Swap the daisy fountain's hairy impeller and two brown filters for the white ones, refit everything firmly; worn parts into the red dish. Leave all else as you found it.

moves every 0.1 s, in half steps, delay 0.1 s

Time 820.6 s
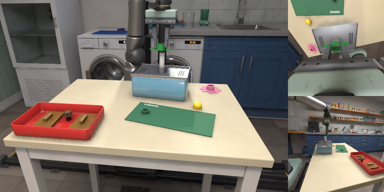C524 R515540456499600500404500529031e492478542

R506518513
hold
R500500500
hold
R502500499
R502504499
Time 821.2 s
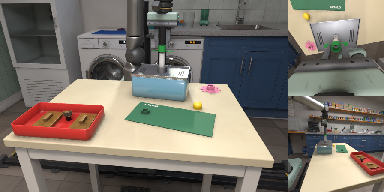C524 R516543459500600500404500527031e488477545

R500508500
R500510500
R500514500
R500526500
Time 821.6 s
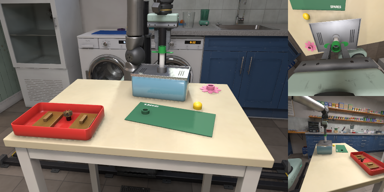C524 R516544459500600500404500527031e488477545

R500538500
R500546500
R500550500
R500540500
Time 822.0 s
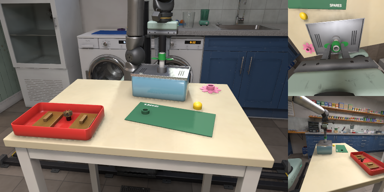C524 R516552459500600500404500527031e490477544

R500524500
R500512500
hold
hold
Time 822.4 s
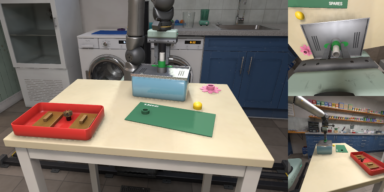C524 R516558459500600500404500527031e491478544

R500500500500500500517
hold
hold
hold
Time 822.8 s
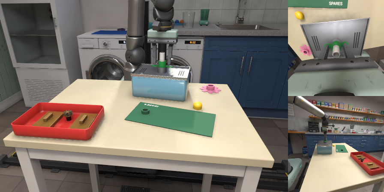C524 R516558459500600500404500527048e491478543

R500496500
R500478500
R502456501
R513432501
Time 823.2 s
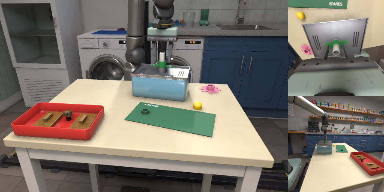C524 R516555459500600500404500527048e490478544

R525420501500500500505
R545442506
R565476509
R579512509
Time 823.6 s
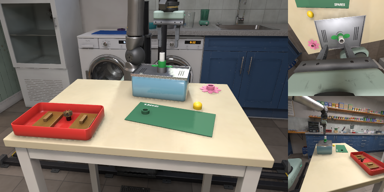C524 R523541460500600500404500527053e490477545

R585538508
R588552509
R586556510e552510486
R584556510
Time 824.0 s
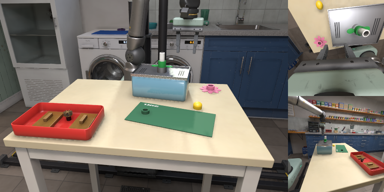C524 R542550462500600500404500527053e498479541

R586554510
R581558509
R577564508
R566574507
